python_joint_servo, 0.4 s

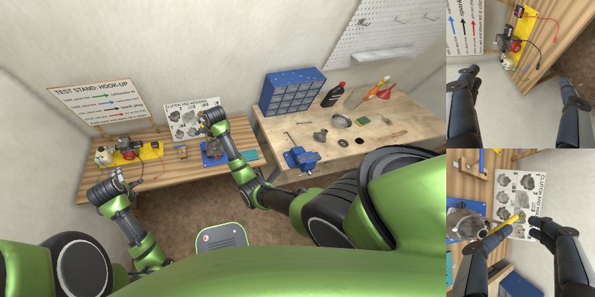R joints -19 20 101 1 -107 -2, 660 -19 1196, 75 29 -59, 55 21 81, 25, tips 0 -22 145, 12 21 146, -12 21 146. L joints 26 -15 134 0 -109 0, 425 385 1148, 69 33 -65, -58 -28 -76, 126, tips 0 75 145, 12 -74 147, -12 -74 147. Torso joints 842. Base. Head -12 58. Camera 99 -14 1834, 52 -11 -85, -21 -98 0
right.servo_j([-0.324, 0.340, 1.766, 0.015, -1.866, -0.037])
right.gripper.move(0.025)
right.move_thumb(0.000, -0.022, 0.145)
right.move_index(0.012, 0.021, 0.146)
right.move_middle(-0.012, 0.021, 0.146)
left.servo_j([0.447, -0.265, 2.344, 0.002, -1.908, 0.000])
left.gripper.move(0.126)
left.move_thumb(0.000, 0.075, 0.145)
left.move_index(0.012, -0.074, 0.147)
left.move_middle(-0.012, -0.074, 0.147)
torso.move(0.842)
base.move(0.000, 0.000, 0.000)
head.move(-0.208, 1.014)

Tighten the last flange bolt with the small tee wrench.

right.servo_j([-0.079, 0.540, 1.444, 0.250, -1.898, -1.175])
right.move_middle(-0.012, 0.020, 0.146)
left.servo_j([0.446, -0.265, 2.344, 0.001, -1.908, 0.001])
